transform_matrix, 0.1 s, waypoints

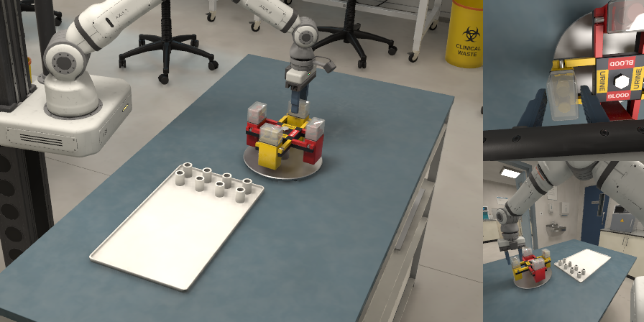R 687 170 141, 0 0 -100, -26 -97 0, 46. Base. Camera 920 -1674 1093, -18 83 -53, 97 23 3
matrix: 0.965 -0.261 0.003 0.687 -0.261 -0.965 0.001 0.170 0.002 -0.002 -1.000 0.141; gripper: 0.046
base: 0.000 0.000 0.000

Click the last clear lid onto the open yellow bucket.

matrix: 0.965 -0.262 -0.008 0.687 -0.262 -0.965 -0.010 0.170 -0.005 0.012 -1.000 0.153
